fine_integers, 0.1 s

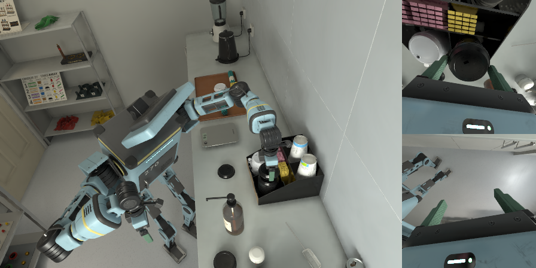R 379 -278 247, 0 1 -100, 87 -49 -1, 110. L 579 258 168, 0 0 -100, 67 -74 0, 94. Base. Camera 960 -417 1165, -55 47 -69, 74 65 -15
37894,-27843,24701,-27049,-15816,-12,11000,57868,25848,16837,29279,11310,36,9403,0,0,0

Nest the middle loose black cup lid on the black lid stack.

37864,-27867,24712,-27048,-15814,-16,11000,57798,25775,16437,29287,11285,45,9282,7,2,-2
